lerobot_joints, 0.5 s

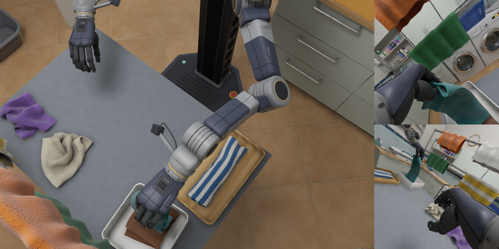R joints 67 92 -99 120 45 -20 54, 492 -102 191, 35 37 -86, 74 46 50, 50, tips 15 14 124, 21 79 126, 4 80 126, -12 80 121, -27 82 110. L joints 42 80 -54 59 57 -51 3, 746 344 264, 43 -2 -90, -90 7 -43, 1, tips 14 -43 123, 22 -55 127, 4 -63 126, -12 -72 121, -27 -77 109. Torso joints 541. Base. Camera 766 494 1099, -30 -23 -93, -61 79 0
{"right_j1.pos": 66.8, "right_j2.pos": 92.3, "right_j3.pos": -98.7, "right_j4.pos": 119.8, "right_j5.pos": 44.5, "right_j6.pos": -19.7, "right_j7.pos": 54.1, "right_grip.pos": 52, "right_thumb_x.pos": 15.0, "right_thumb_y.pos": 14.2, "right_thumb_z.pos": 124.2, "right_index_x.pos": 21.2, "right_index_y.pos": 79.3, "right_index_z.pos": 125.5, "right_middle_x.pos": 4.1, "right_middle_y.pos": 79.6, "right_middle_z.pos": 125.5, "right_ring_x.pos": -12.4, "right_ring_y.pos": 80.0, "right_ring_z.pos": 121.4, "right_little_x.pos": -27.5, "right_little_y.pos": 81.9, "right_little_z.pos": 109.7, "left_j1.pos": 42.5, "left_j2.pos": 79.7, "left_j3.pos": -54.4, "left_j4.pos": 58.5, "left_j5.pos": 57.3, "left_j6.pos": -50.9, "left_j7.pos": 2.8, "left_grip.pos": 1, "left_thumb_x.pos": 13.5, "left_thumb_y.pos": -43.0, "left_thumb_z.pos": 123.0, "left_index_x.pos": 22.5, "left_index_y.pos": -54.9, "left_index_z.pos": 126.9, "left_middle_x.pos": 4.0, "left_middle_y.pos": -62.5, "left_middle_z.pos": 125.6, "left_ring_x.pos": -12.4, "left_ring_y.pos": -72.0, "left_ring_z.pos": 121.3, "left_little_x.pos": -27.4, "left_little_y.pos": -76.7, "left_little_z.pos": 109.2, "t1.pos": 541.3, "forward.pos": 0.0, "left.pos": 0.0, "turn_left.pos": 0.0}

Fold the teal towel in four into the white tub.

{"right_j1.pos": 66.8, "right_j2.pos": 92.4, "right_j3.pos": -98.6, "right_j4.pos": 119.8, "right_j5.pos": 44.6, "right_j6.pos": -19.7, "right_j7.pos": 54.2, "right_grip.pos": 52, "right_thumb_x.pos": 15.1, "right_thumb_y.pos": 13.6, "right_thumb_z.pos": 124.0, "right_index_x.pos": 21.3, "right_index_y.pos": 79.2, "right_index_z.pos": 125.6, "right_middle_x.pos": 3.6, "right_middle_y.pos": 79.3, "right_middle_z.pos": 125.6, "right_ring_x.pos": -12.3, "right_ring_y.pos": 79.9, "right_ring_z.pos": 121.2, "right_little_x.pos": -27.4, "right_little_y.pos": 82.1, "right_little_z.pos": 109.7, "left_j1.pos": 43.8, "left_j2.pos": 86.0, "left_j3.pos": -50.2, "left_j4.pos": 58.9, "left_j5.pos": 64.1, "left_j6.pos": -61.1, "left_j7.pos": -1.2, "left_grip.pos": 0, "left_thumb_x.pos": 19.9, "left_thumb_y.pos": -73.3, "left_thumb_z.pos": 106.4, "left_index_x.pos": 18.7, "left_index_y.pos": -30.7, "left_index_z.pos": 116.0, "left_middle_x.pos": 4.0, "left_middle_y.pos": -62.0, "left_middle_z.pos": 125.5, "left_ring_x.pos": -12.2, "left_ring_y.pos": -71.2, "left_ring_z.pos": 121.9, "left_little_x.pos": -27.3, "left_little_y.pos": -76.8, "left_little_z.pos": 109.2, "t1.pos": 541.2, "forward.pos": -0.1, "left.pos": 0.2, "turn_left.pos": 0.0}
